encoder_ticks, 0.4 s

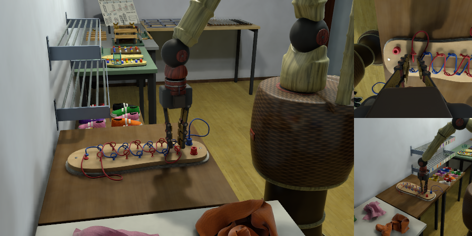R joints -24 10 50 86 0 36 -79, 506 217 57, -1 -1 -100, 97 23 -1, 23. Torso joints 202. Camera 576 1277 556, -6 -93 -37, -100 7 1
1770,2157,2614,3022,2047,2452,1153,23,202

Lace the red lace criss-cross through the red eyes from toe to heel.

1771,2167,2622,3020,2051,2432,1136,13,202
